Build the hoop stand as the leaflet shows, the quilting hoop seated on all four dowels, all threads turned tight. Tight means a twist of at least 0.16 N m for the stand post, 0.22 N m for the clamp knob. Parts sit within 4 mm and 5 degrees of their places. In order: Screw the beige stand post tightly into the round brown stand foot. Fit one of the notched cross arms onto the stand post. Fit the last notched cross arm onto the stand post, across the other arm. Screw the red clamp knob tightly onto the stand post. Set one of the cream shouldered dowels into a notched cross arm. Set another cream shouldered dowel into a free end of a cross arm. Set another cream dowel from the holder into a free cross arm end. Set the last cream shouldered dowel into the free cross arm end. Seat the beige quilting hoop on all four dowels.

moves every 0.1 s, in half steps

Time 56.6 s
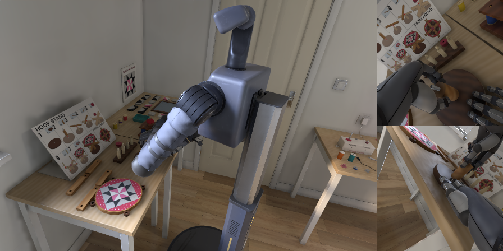C528 R491706517473596487414471458030t556604574i527644596m504653602r482645597l461620588e595650510 L457680504500600500593500463028t516477624i524434625m506434625r490460565l478461558e467640417

L500500500500604500500t500487497i499506498m500506498r500500497l501500497
L499500503501604497500t500487497i499508498m500507498r500500497l501499497e429442433
L501500502501604497500r500500497l501500498
Rm501492509 L501500502501604497500r500500497l500500498
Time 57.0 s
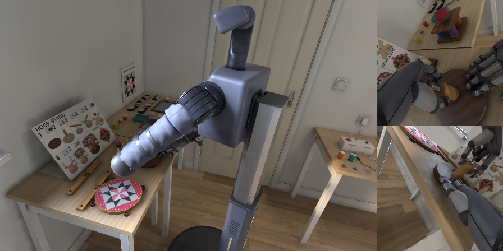C528 R491706517474596487414471458030t556604574i527644596m504653601r482645597l461620588e595650510 L457680504500600499542500409027t516476624i524434625m506434625r490460561l479460555e453628404

L501500502499600498500r500500497l500500498
L500500500499594498500
Rm500491509 L500500500501586497500t500487497r500499497l500499498
L500500500502580499500
